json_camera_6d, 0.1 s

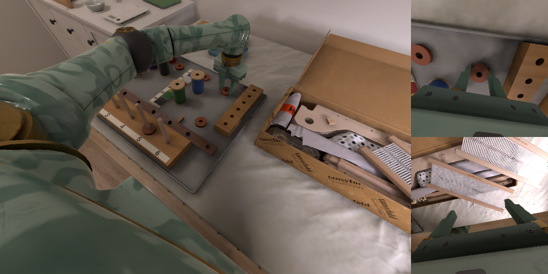R 583 79 116, 0 54 84, 81 50 -32, 110. L 83 -187 642, -1 54 84, 73 58 -36, 38. Base. Head 36 57. Camera 463, 0 -54 -84
{"right": {"position": [0.583, 0.079, 0.116], "rotation": [0.593, -0.677, 0.437, 0.805, 0.498, -0.322], "gripper": 0.110}, "left": {"position": [0.083, -0.187, 0.642], "rotation": [0.678, -0.613, 0.405, 0.735, 0.576, -0.358], "gripper": 0.038}, "base": [0.000, 0.000, 0.000], "head": [0.635, 0.998]}

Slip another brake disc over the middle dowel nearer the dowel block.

{"right": {"position": [0.583, 0.079, 0.115], "rotation": [0.593, -0.678, 0.436, 0.805, 0.498, -0.322], "gripper": 0.110}, "left": {"position": [0.081, -0.203, 0.615], "rotation": [0.679, -0.612, 0.405, 0.734, 0.576, -0.359], "gripper": 0.033}, "base": [0.000, 0.000, 0.000], "head": [0.635, 0.997]}
